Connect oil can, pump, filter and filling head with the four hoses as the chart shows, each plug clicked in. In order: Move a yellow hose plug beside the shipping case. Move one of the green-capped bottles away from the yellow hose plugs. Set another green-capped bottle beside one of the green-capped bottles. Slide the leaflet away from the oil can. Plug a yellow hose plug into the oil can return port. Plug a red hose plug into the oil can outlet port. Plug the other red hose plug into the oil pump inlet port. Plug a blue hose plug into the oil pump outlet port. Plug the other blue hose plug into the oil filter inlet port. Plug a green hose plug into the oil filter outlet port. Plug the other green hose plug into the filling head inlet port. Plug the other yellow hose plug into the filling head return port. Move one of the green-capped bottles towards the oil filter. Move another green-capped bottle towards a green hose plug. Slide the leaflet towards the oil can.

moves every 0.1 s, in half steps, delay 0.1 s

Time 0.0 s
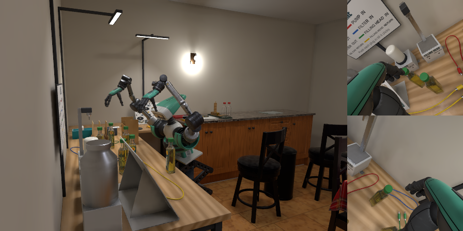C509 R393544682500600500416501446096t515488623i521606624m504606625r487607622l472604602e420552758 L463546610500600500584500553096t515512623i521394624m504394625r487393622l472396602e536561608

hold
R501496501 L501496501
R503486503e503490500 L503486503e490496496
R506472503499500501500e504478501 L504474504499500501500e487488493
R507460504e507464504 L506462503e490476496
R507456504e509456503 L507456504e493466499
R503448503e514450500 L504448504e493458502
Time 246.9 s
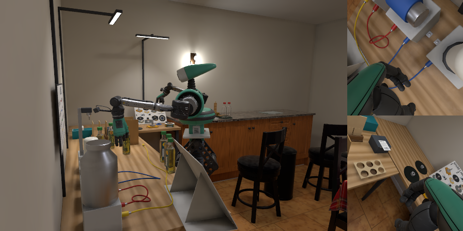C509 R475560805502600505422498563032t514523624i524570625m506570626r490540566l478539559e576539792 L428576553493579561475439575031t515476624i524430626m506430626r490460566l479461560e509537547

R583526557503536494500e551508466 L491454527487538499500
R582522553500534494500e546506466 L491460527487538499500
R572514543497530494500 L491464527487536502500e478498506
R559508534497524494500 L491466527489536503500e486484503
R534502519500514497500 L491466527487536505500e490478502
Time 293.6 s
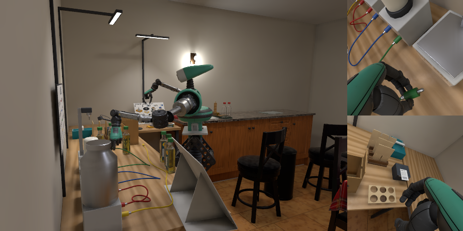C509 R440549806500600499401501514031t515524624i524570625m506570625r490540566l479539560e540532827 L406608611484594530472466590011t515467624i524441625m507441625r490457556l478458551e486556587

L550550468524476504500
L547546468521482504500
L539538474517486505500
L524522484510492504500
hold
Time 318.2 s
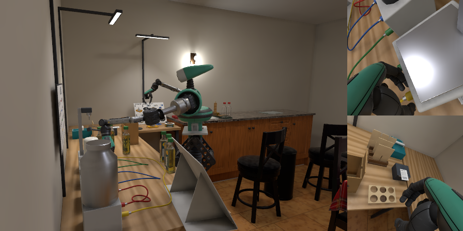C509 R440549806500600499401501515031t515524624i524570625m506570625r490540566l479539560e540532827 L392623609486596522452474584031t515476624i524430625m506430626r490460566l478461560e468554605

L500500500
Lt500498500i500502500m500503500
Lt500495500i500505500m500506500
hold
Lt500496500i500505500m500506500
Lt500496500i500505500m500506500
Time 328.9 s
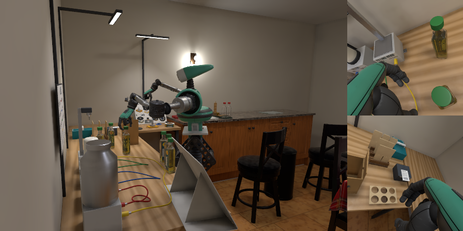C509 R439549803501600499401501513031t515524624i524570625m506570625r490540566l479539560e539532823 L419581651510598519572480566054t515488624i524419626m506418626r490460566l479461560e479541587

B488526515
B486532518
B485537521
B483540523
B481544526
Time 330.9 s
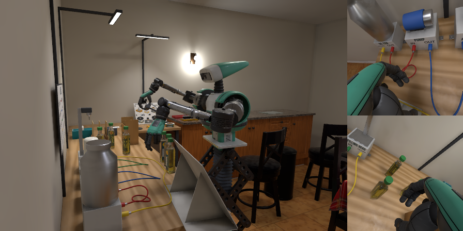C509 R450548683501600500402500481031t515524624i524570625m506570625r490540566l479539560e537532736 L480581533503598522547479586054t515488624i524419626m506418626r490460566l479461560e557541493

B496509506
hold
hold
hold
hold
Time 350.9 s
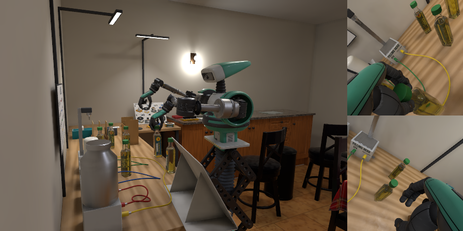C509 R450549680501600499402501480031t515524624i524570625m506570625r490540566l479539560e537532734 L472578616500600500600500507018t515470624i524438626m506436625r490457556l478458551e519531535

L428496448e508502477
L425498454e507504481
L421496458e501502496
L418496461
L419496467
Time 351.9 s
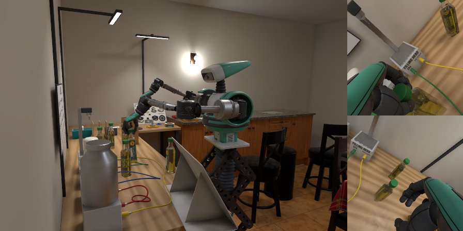C509 R450549680501600499402501480031t515524624i524570625m506570625r490540566l479539560e537532734 L435580598501600500600499507018t515470624i524438626m506436625r490457556l478458551e518535537

L499532501e500510500
L501532501e500512500
L501524501
L503520500
hold
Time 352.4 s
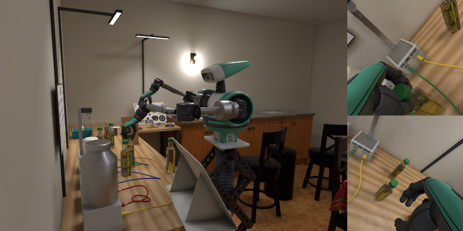C509 R450549680501600499402501480031t515524624i524570625m506570625r490540566l479539560e537532734 L434589598500600500600500507018t515470624i524438626m506436625r490457556l478458551e518538537

L501500501
hold
hold
L501496499
L501498499t502487496i499509497m499507497
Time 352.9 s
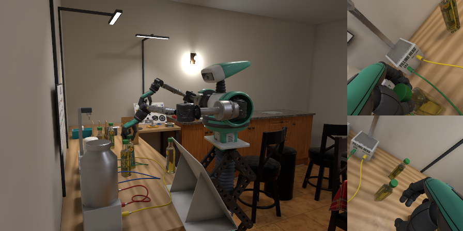C509 R450549680501600499402501480031t515524624i524570625m506570625r490540566l479539560e537532734 L434589598500600500600500507018t515470624i524438626m506436625r490457556l478458551e518538537

Lt499500500i500501500m500501500
Lt500501500i500499500m500499500
Lt500501500i499498500m501498500
Lt500501500i499497500m500497500
L500500500t500502500i499497500m500497500
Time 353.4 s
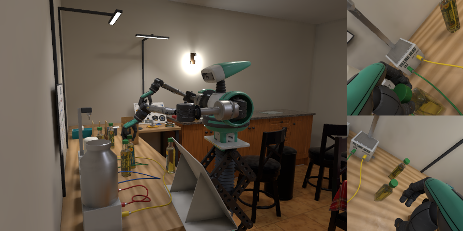C509 R450549680501600499402501480031t515524624i524570625m506570625r490540566l479539560e537532734 L434589598500600500600500507024t515474624i524436626m507434626r490457556l478458551e518538537

Lt500508500i500489499m500492500r500502503l501502502
Lt500515500i500485499m500488500r500501503l500501503
Lt499516499r500502507l501502506
Lt499513499i500493500r500501504l500500504
Lt499505500l500501502
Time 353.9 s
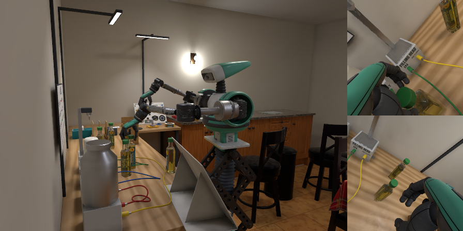C509 R450549680501600499402501480031t515524624i524570625m506570625r490540566l479539560e537532734 L434589598500600500600500507054t515490624i524420625m506422626r490459562l479460556e518538537

Lt500497500r500500502l500500502
L501494499t500494501i500501500
L501484499r500500502
L500466500r500500502l500500501
L500446500l500500501
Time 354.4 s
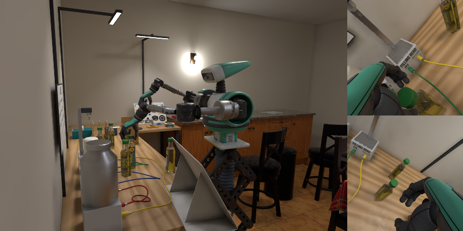C509 R450549680501600499402501480031t515524624i524570625m506570625r490540566l479539560e537532734 L434586598500600500600500507051t515487625i524421625m506421626r490459564l478460558e518537537

L500430500t500499500
L500424500r500501501
L500440500l501501501e500466506
L501470501e500480503
hold
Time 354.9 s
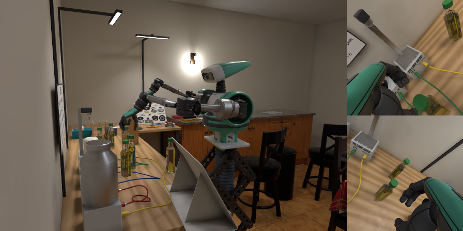C509 R450549680501600499402500480031t515524624i524570625m506570625r490540566l479539560e537532734 L434571598500600500600500507050t515486625i524421625m506421626r490460566l479461560e518530538

L500502500
hold
L504498493t500497500i500503500m500503500
L526496464500500497500t500498500i500501500m500502500
L546494428500498497500t500492499i500504500m500504499r500500499l500500499
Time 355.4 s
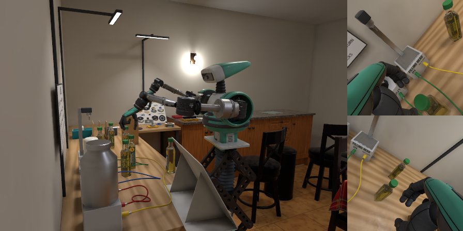C509 R450549680501600499402501480031t515524624i524570625m506570625r490540566l479539560e537532734 L436571596501600500600499507047t515484625i524423625m506423626r490460566l479461560e519530535

L559492407501496496500t500496500i500503500m500503500r500499500l500499500
L561492404501496493500t500494499m500504499r500500499l500500499e550498407
L561492407501498493500t500501500m500501500r500500501l500500501e553494415
L560492408500498492500t500501500e559494421
L561492409500498492500
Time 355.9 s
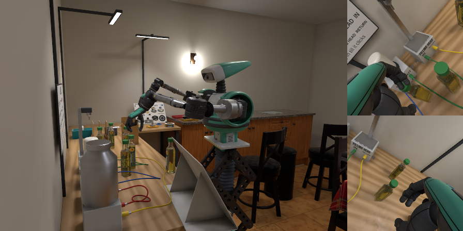C509 R450549680501600499402501480031t515524624i524570625m506570625r490540566l479539560e537532734 L453569570505600501599495510040t515480624i524425625m506426625r490460566l479461560e531530512

L560492408500498492500
L561496407501496493500
L560492405501496493500
L560490405500496492500
L561490407500498492500
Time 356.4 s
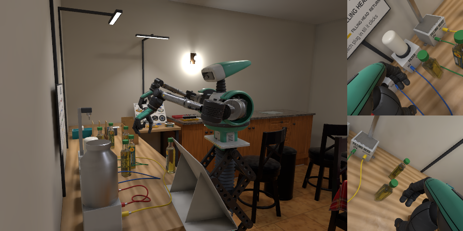C509 R450549680501600499402501480031t515524624i524570625m506570625r490540566l479539560e537531734 L466567549510600502599490512040t515481624i524425625m506426625r490460566l479461560e549531496

L561490407501498490500e578496458
L560490405501496490500e583494463
L559488407501496490500
L557486408501496490500
L557488408501496487500
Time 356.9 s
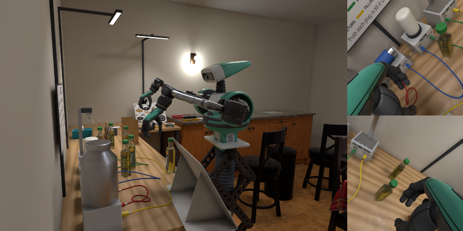C509 R450549680501600499402500480031t515524624i524570625m506570625r490540566l479539560e537532734 L482565526517599503597483515040t515481624i524425625m506426625r490460566l479461560e570531487

L557486408501494484500
L556484409502490480500
L554488411504490476500
L557496411505490477500
L560502414504492482500
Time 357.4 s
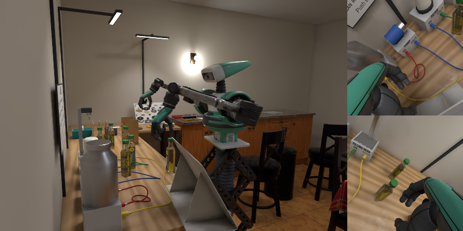C509 R450549680501600499402501480031t515524624i524570625m506570625r490540566l479539560e537532734 L496562503533594508592466521040t515481624i524425625m506426625r490460566l479461560e582532485

L559504421501494487500
L553504429501496493500
L545504441501498496500
L536504451501498496500
L521502473
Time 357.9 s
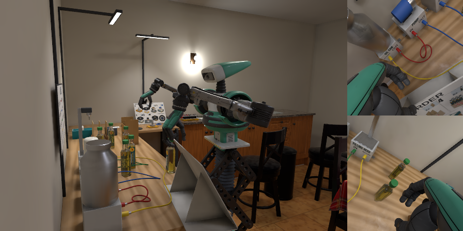C509 R450549680501600499402500480031t515524624i524570625m506570625r490540566l479539560e537532734 L509563486539592511589460524040t515481624i524425625m506426625r490460566l479461560e593533484

hold
hold
hold
hold
L500500500
L499502499
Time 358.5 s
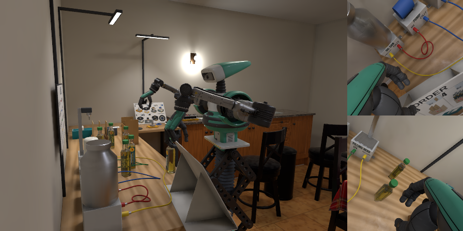C509 R450549680501600499402501480031t515524624i524570625m506570625r490540566l479539560e537532734 L510563485539591511588459524040t515481624i524425625m506426625r490460566l479461560e593533484

hold
hold
hold
L513514512
L525528521500498500500
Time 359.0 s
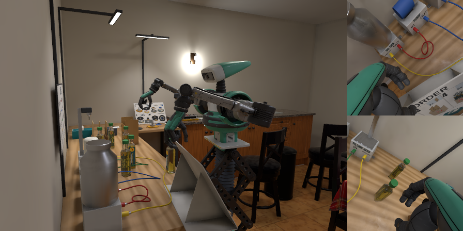C509 R450549680501600499402501480031t515524624i524570625m506570625r490540566l479539560e537532734 L511564485539591511588459524040t515481624i524425625m506426625r490460566l479461560e594533484

L530536523
L527536518
L523536511
L517530505
L510518504
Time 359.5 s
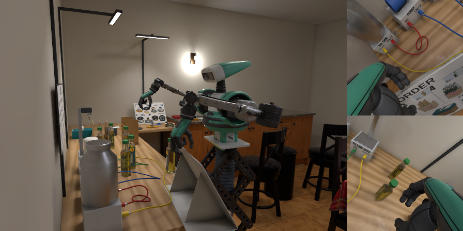C509 R450549680501600499402501480031t515524624i524570625m506570625r490540566l479539560e537532734 L517573489539591511588459525040t515481624i524425625m506426625r490460566l479461560e602534486

L504508501
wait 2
L500498500
Lt500495500i500505500m500505500
hold
Li500505500
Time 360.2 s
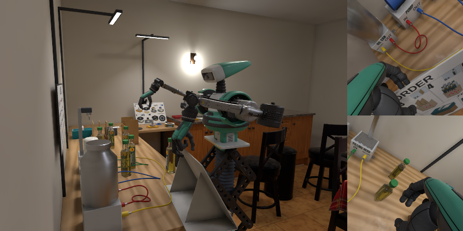C509 R450549680501600499402501480031t515524624i524570625m506570625r490540566l479539560e537532734 L518574489539591511588459525036t515479624i524428625m506428625r490460566l479461560e603534486

Lt500496500i500505500m500505500
Lt500497500i500505500
Lt500496500i500505500m500505500
Lt500496500i500505500m500505500
Lt500496500i500505500m500505500
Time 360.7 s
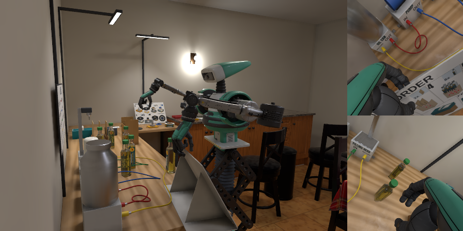C509 R450549680501600499402501480031t515524624i524570625m506570625r490540566l479539560e537532734 L518574489539591511588459525023t515473624i524435625m506435625r490460566l479461560e603534486

Lt500496500i500505500m500505500
Lt500496500i500506500m500505500
Lt500496500i500506500m500505500
Lt500496500i500506500m500505500
Lt500496500i500501500m500499500
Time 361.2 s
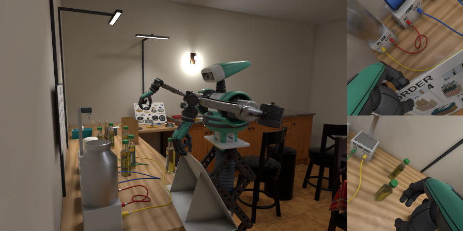C509 R450549680501600499402501480031t515524624i524570625m506570625r490540566l479539560e537532734 L518574489539591511588459525010t515467624i524443626m506442625r490460566l479461560e603534486

Lt500496500m500498500
Lt500496500m500498500
Lt499496500
Lt499496500
Lt500496500
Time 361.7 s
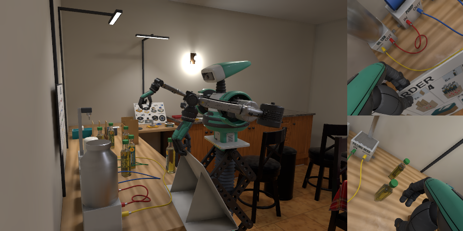C509 R450549680501600499402501480031t515524624i524570625m506570625r490540566l479539560e537532734 L518574489539591511588459525004t515461624i524443626m506442625r490460566l479461560e603534486

Lt500497499i499504499m500502499r500500499l500500499
Lt502486495i498510497m499508497r500500498l500500498
Lt503475488i497516494m499514494r500500497l501500497
Lt505468483i496518492m499516492r500500497
Lr500500497l501499497
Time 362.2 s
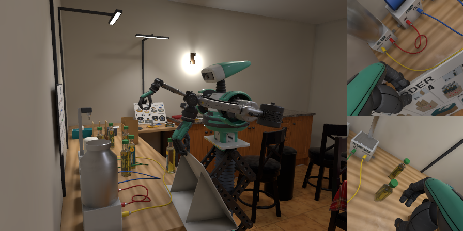C509 R450549680501600499402501480031t515524624i524570625m506570625r490540566l479539560e537532734 L518574489539591511588459525000t515457624i524445626m507445625r490460564l479461557e603534486

L503496500499500501500t504469483i496518492r500500497
L517488505497500506500r500500497l501500498
L531478511496500513500r500500497l500500498e550506509
L544470514493500519500
L548464513495500520500r500499497l500500498
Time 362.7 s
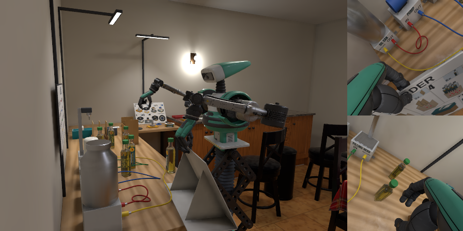C509 R450549680501600499402501480031t515524624i524570625m506570625r490540566l479539560e537532734 L524570491530595508591469526000t516457624i524446626m509445625r490460559l479460554e612535488

L553460514495500520500
L548458516495500520500i496517492m496515492l500499498
L529456519495498520500
L503456520496498518500r499499499
L469464521497496511500
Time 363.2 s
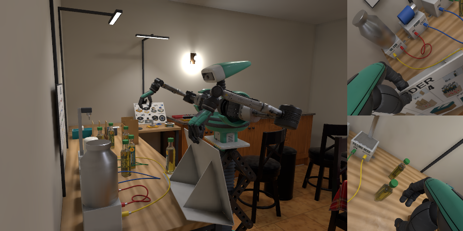C509 R450549680501600499402500480031t515524624i524570625m506570625r490540566l479539560e537532734 L531561495514599504595485528000t515457624i520446625m509445624r490459557l478459552e626537495

L447476518497494506500i500518492l500499499
L434484517500494503500r500499499
L432486516500494503500
L432488516
L434490514499496501500i499517492m496516491r500499499
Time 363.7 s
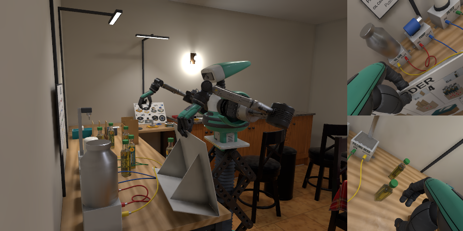C509 R450549680501600499402501480031t515524624i524570625m506570625r490540566l479539560e537532734 L515557499511599504594489532000t515457624i521446625m509445625r490458556l478458551e611534488

L435494513499494501500
L435496513500494503500
L435500516500496503500i496514494
L437500514499496501500
L435500513500494500500
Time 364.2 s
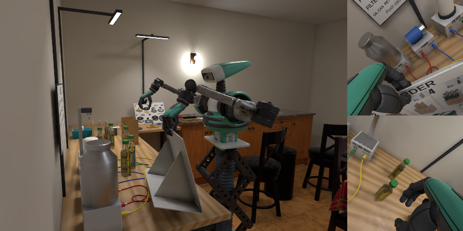C509 R450549680501600499402501480031t515524624i524570625m506570625r490540566l479539560e537532734 L499557502510599504593489536000t513457623i525447625m506445625r490457556l478458551e593533484

Re500500500 L435500513500494500500e435490499
L435500513
L437500511499496501500
L444510507501496499500
L451520503503496497500t507469483i495515493m499516491
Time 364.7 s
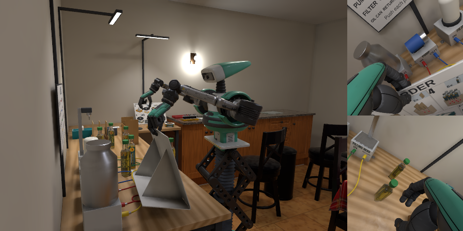C509 R450549680501600499402501480031t515524624i524570625m506570625r490540566l479539560e537532734 L481558505512599505591487540000t513457623i525446626m506445625r490457556l478458551e577531485

L460528495503498494500
L469534492504498493500
L474534489505500491500m495517490
L473530488504500490500
L469524487505500489500
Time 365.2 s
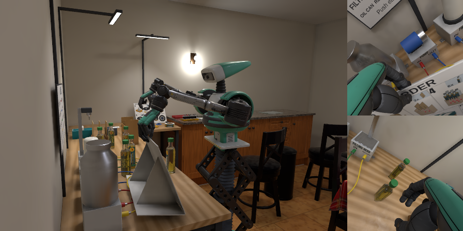C509 R450549680501600499402500480031t515524624i524570625m506570625r490540566l479539560e537532734 L474566503518598508589480540000t515458624i525447625m509445625r490457556l478458551e567532488

L467522485505500489500
L467522482507500487500
L467524480505500486500
L468526478505500486500
L470530477504500487500t507468483m497515492
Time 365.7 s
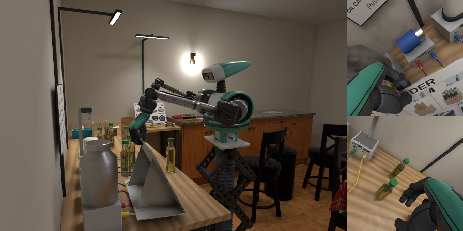C509 R451549681500600499402500480031t515524624i524570625m506570625r490540566l479539560e537532734 L466568501529595513587468538000t515459624i525447625m508446624r490457556l478458551e556532492

L473532477504498487500
L477534478503498489500t505467483i495515493m498513493
L485530481
L494526486501500496500
L498522493
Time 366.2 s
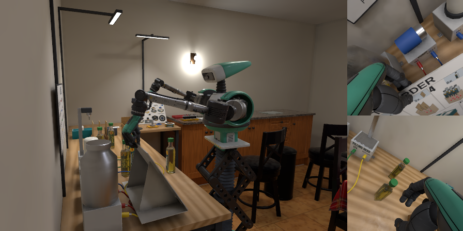C509 R451549681500600499402500480031t515524624i524570625m506570625r490540566l479539560e537532734 L462570498535592516584461538000t516460624i528448625m509448624r490457556l478458551e548532496

hold
hold
hold
L513512498496500504500e534498482
L530502504493500510500
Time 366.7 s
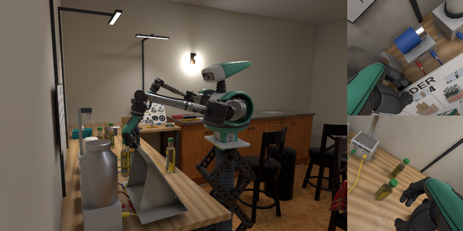C509 R451549681501600499402500480031t515524624i524570625m506570625r490540566l479539560e537532734 L463570499534593516584462538000t516460624i528448625m509447624r490457556l478458551e550532496

L538496509493500513500
L540488510495500514500
L538484512495500514500
L540480510495502514500
L547482509493502513500
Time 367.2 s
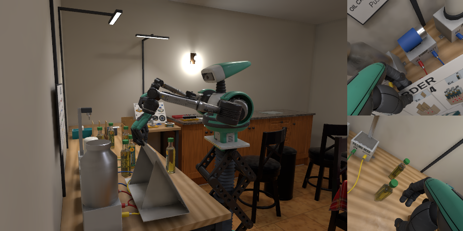C509 R450549680501600499402501480031t515524624i524570625m506570625r490540566l479539560e537532734 L472567502523597510588475540000t516459624i528448625m509447625r490457556l478458551e564532489

L555482506495500511500
L564484503496500510500m496514491
L569486497497502509500
L573490495497502506500
L572492494t505468483m501516490
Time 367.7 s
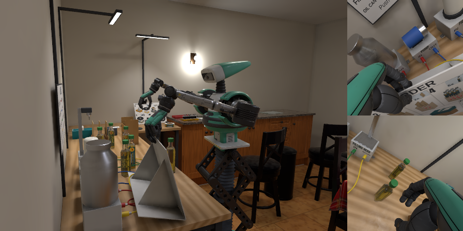C509 R450549680501600499402501480031t515524624i524570625m506570625r490540566l479539560e537532734 L487565502515599506590484540000t513459624i527449625m503445625r490457556l478458551e582533485

L570496490
L569500483
L564506476503500494500
L562510470504500493500
L559514467504500490500
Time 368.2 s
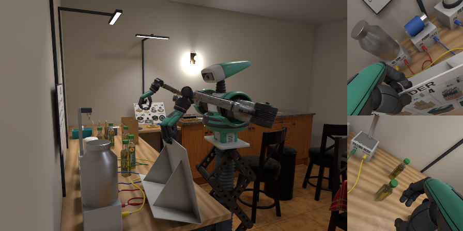C509 R450549680501600499402501480031t515524624i524570625m506570625r490540566l479539560e537532734 L504566497517598507590482540000t513459624i527449625m503446624r490457556l478458551e599534485

L553516468505500489500t507468483i492515493m502517490
L532522467508500483500
L508526466509500479500
L488534469511502474500i492516492m499516491
L482538472509502476500
